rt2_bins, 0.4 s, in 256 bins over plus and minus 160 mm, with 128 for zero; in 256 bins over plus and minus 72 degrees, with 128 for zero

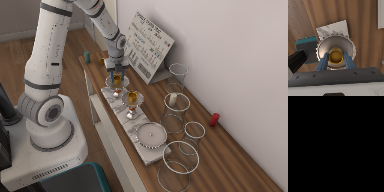R 417 212 138, 0 0 -100, 99 -12 0, 42. Base. Camera 117 -595 865, 36 62 -70, 89 -45 6

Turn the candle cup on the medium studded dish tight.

0 128 128 128 128 127 128 124 128 128 128
